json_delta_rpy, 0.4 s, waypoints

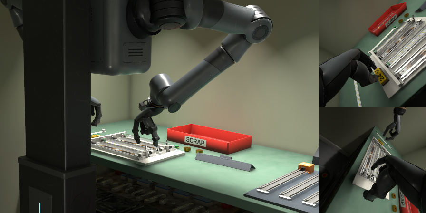R 297 32 944, 15 -9 -98, 19 98 -6, 46, tips 17 4 122, 27 89 124, 6 44 74, -13 40 67. L 330 367 952, 1 -1 -100, -98 18 -1, 15, tips 17 -31 123, 25 -63 124, 6 -63 124, -13 -40 66. Base. Camera -889 -1035 1331, 75 64 -16, 65 -76 2

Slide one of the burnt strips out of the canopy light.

{"right": {"position": {"x": -2.1, "y": -3.9, "z": -36.1}, "rotation": {"roll": 0.3, "pitch": 0.4, "yaw": -0.6}, "thumb": {"thumb_x": 0.1, "thumb_y": -0.3, "thumb_z": 0.0}, "index": {"index_x": 0.6, "index_y": -0.1, "index_z": 0.1}, "middle": {"middle_x": 0.0, "middle_y": -0.2, "middle_z": -0.7}, "ring": {"ring_x": -0.2, "ring_y": 0.1, "ring_z": -0.2}}, "left": {"position": {"x": 0.5, "y": -0.7, "z": -48.5}, "rotation": {"roll": 0.0, "pitch": 0.0, "yaw": -0.5}, "thumb": {"thumb_x": 0.1, "thumb_y": 0.4, "thumb_z": 0.1}, "index": {"index_x": -0.1, "index_y": -0.2, "index_z": 0.1}, "middle": {"middle_x": 0.0, "middle_y": -0.2, "middle_z": 0.1}, "ring": {"ring_x": -0.1, "ring_y": 0.0, "ring_z": 0.1}}, "base": {"forward": 0.1, "left": 0.0, "turn_left": 0.0}}
